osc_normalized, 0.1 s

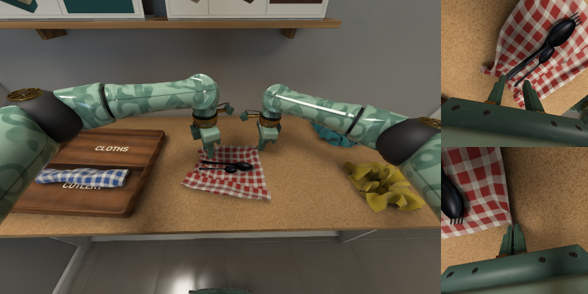R 606 -162 843, 1 1 -100, 100 -1 1, 2. L 540 42 893, 0 0 -100, -92 -39 0, 34. Base. Head 0 46. Camera 194 0 1267, 70 0 -72, 0 -100 0

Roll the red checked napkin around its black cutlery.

[0.000, 0.000, 0.000, 0.000, 0.000, 0.000, 0.95, 0.030, 0.036, 0.000, -0.001, 0.002, 0.101, 0.37, 0.000, 0.000, 0.000, 0.000, 0.000]
